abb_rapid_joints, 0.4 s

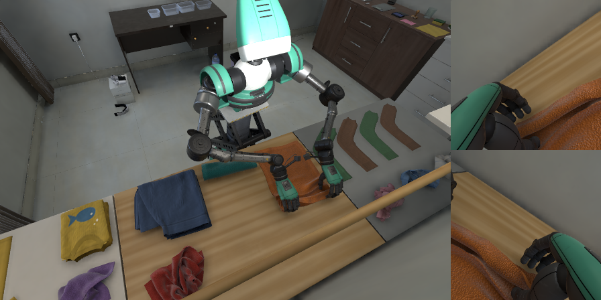R joints 80 44 -94 106 19 -66 93, 585 -123 828, 25 5 -97, 96 -17 24, 38, tips 15 19 124, 21 72 125, 4 73 125, -13 73 121, -27 74 110. L joints 69 36 -78 93 24 -50 65, 624 55 829, 23 -14 -96, -95 16 -26, 37, tips 15 -21 124, 21 -73 125, 4 -73 125, -12 -73 121, -28 -75 110. Torso joints 228. Base. Camera 767 -583 1738, -52 31 -80, 51 86 1
T_ROB_R: MoveAbsJ [79.8,44.2,-94.2,105.8,19.3,-65.6,93.1], vmax, fine, tool0;
T_ROB_R: g_MoveTo 38.5;
T_ROB_R: Set_thumb [15.1,18.9,124.4];
T_ROB_R: Set_index [21.1,72.0,124.9];
T_ROB_R: Set_middle [4.3,72.8,124.9];
T_ROB_R: Set_ring [-12.5,72.6,121.4];
T_ROB_R: Set_little [-27.3,74.4,109.6];
T_ROB_L: MoveAbsJ [69.2,35.8,-78.3,93.1,24.2,-49.6,64.8], vmax, fine, tool0;
T_ROB_L: g_MoveTo 37.2;
T_ROB_L: Set_thumb [14.9,-20.6,124.1];
T_ROB_L: Set_index [21.2,-72.7,125.1];
T_ROB_L: Set_middle [3.9,-72.9,124.7];
T_ROB_L: Set_ring [-12.5,-72.6,121.3];
T_ROB_L: Set_little [-27.7,-75.1,109.5];
Set_torso [227.7];
Set_base [0.0,0.0,0.0];

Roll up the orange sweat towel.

T_ROB_R: MoveAbsJ [85.8,41.3,-91.8,96.5,43.3,-64.5,78.9], vmax, fine, tool0;
T_ROB_R: g_MoveTo 36.5;
T_ROB_R: Set_thumb [15.0,20.9,124.4];
T_ROB_R: Set_middle [4.4,72.9,124.7];
T_ROB_R: Set_ring [-12.5,72.7,121.4];
T_ROB_R: Set_little [-27.3,73.6,109.6];
T_ROB_L: MoveAbsJ [77.4,28.9,-78.0,80.7,48.1,-57.3,48.9], vmax, fine, tool0;
T_ROB_L: g_MoveTo 36.3;
T_ROB_L: Set_thumb [15.1,-20.8,124.3];
T_ROB_L: Set_middle [4.0,-72.5,124.3];
T_ROB_L: Set_ring [-12.5,-72.7,121.3];
